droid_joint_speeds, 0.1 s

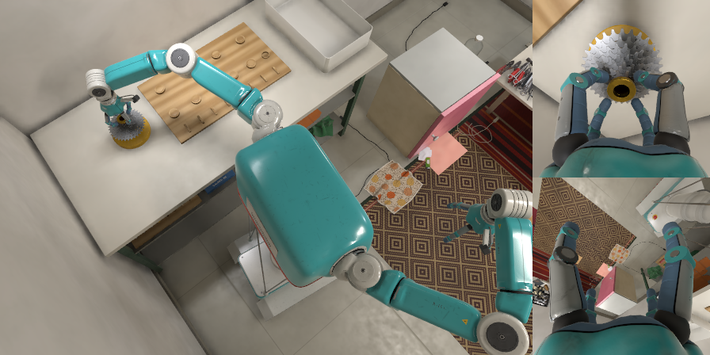R joints 113 84 -81 114 -60 98 145, 375 -304 282, 0 0 -100, 0 100 0, 126, tips 0 -73 123, 72 0 123, 0 72 123, -72 0 123. L joints 96 130 102 58 66 79 128, -364 644 115, -1 1 -100, 41 -91 -2, 49, tips 0 31 123, 31 0 123, 0 -31 123, -31 0 123. Torso joints 385. Base. Camera -237 -268 1332, 17 33 -93, 87 -49 -1

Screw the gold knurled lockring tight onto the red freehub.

[0.00, 0.00, 0.00, 0.00, 0.00, 0.00, 0.00, 0.00, 0.000, 0.000, 0.000, 0.000, 0.000, 0.000, 0.000, 0.000, 0.000, 0.000, 0.000, 0.000, 0.09, 0.00, -0.17, -0.01, 0.09, 0.06, 2.07, 0.70, 0.000, 0.000, 0.000, 0.000, 0.000, 0.000, 0.000, 0.000, 0.000, 0.000, 0.000, 0.000, 0.000, 0.000, 0.000, 0.00]
